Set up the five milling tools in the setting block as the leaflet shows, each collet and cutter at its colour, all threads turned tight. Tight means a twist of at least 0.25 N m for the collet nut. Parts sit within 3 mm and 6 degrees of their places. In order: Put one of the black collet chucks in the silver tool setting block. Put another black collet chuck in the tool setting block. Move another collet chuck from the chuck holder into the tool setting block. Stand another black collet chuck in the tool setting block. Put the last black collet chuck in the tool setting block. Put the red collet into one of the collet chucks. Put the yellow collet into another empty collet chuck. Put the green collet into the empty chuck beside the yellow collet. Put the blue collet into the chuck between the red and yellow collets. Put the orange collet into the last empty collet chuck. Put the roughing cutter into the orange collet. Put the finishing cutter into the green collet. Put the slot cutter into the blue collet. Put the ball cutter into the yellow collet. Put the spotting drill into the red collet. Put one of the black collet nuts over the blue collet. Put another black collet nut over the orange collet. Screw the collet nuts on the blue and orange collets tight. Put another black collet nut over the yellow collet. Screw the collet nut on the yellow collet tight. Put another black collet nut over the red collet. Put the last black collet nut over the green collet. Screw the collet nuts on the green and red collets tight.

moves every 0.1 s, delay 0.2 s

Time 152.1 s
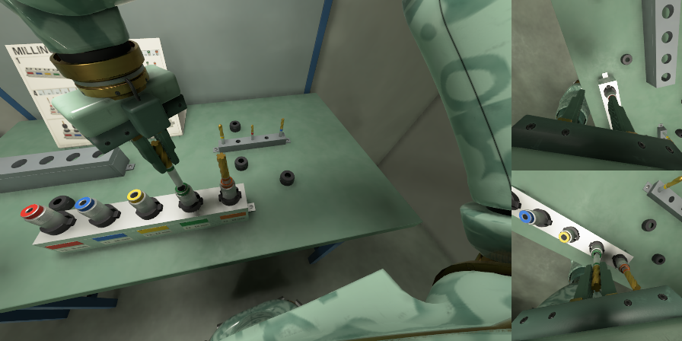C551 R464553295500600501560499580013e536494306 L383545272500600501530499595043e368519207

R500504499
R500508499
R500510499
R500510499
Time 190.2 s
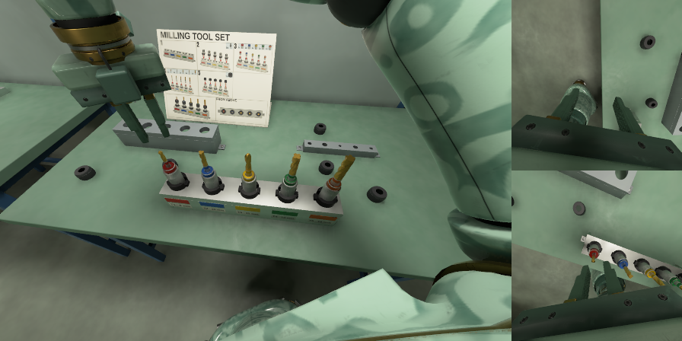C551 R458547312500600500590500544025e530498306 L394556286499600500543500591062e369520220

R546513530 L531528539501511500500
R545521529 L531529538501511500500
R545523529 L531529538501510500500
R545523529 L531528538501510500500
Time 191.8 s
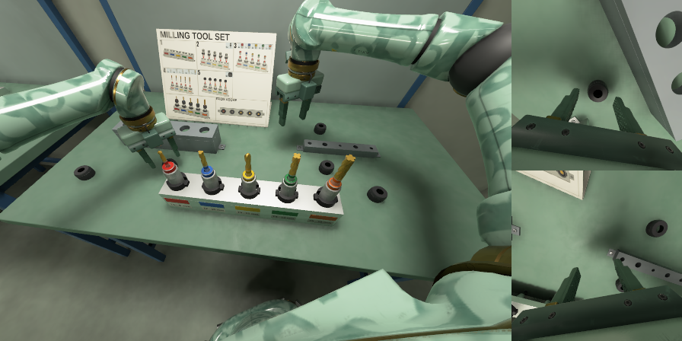C551 R533579362500600500590500544062e590525316 L434594336500600501579499562062e399535271

R544521529
R543521529
R541520528
R534516522
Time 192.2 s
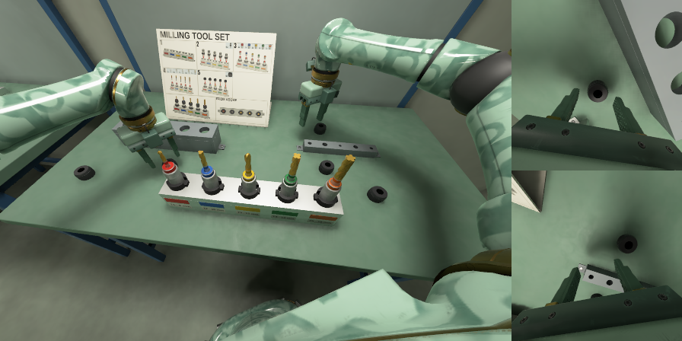C551 R552588374500600500590500544062e594533315 L434594336500600501579499562062e399535271

R524511516
R512505509
hold
hold
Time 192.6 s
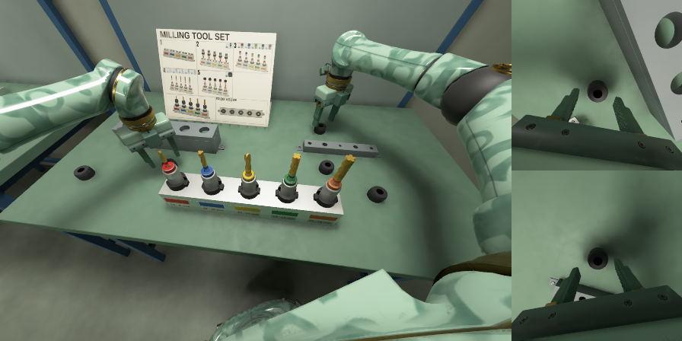C551 R563594381500600500590500544062e593536315 L434594336500600501579499562062e399535271

hold
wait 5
R499499500
hold
hold
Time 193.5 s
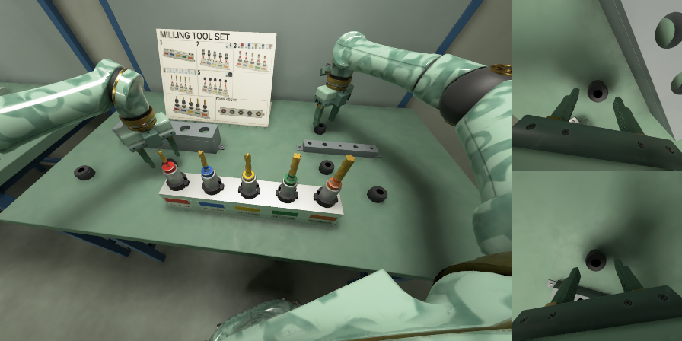C551 R563594381500600500590500544062e593536315 L434594336500600501579499562062e399535271

hold
R499507500 L501507500
R499514500 L501515501499500500500
R499518500 L501520501
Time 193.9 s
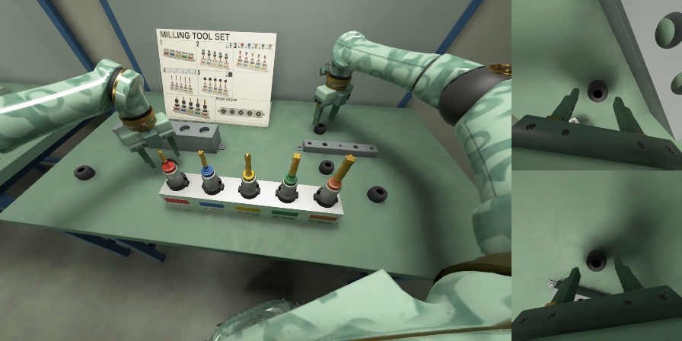C551 R563594382500600500590500544062e593537316 L434594336500600501579499562062e399536271

R499517500501500500500 L501518500
R499510500 L500511499
hold
hold
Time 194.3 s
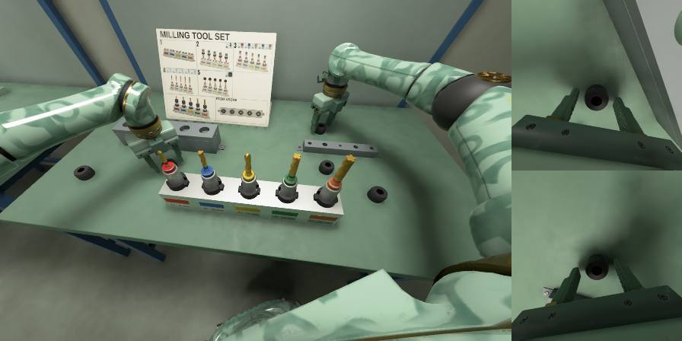C551 R562601382500600501590500544062e592540316 L435602336500600500579500562062e401540272

R500499499500500500460 L500499500500500500460
R501499499500500500460 L500499500500500500460
R501499500500500500460 L500499499500500500460
R500499500500500500461 L500499499500500500490
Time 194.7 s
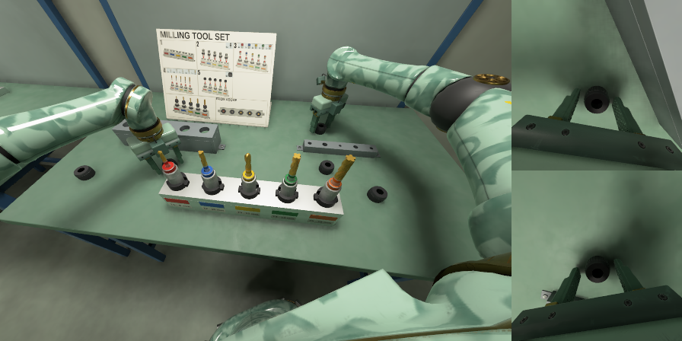C551 R562601382500600501590500544047e592540316 L435603336500600500579500562040e401540272

L500499499500500500490
L500499500500500500490
hold
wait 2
R499488498 L501489499
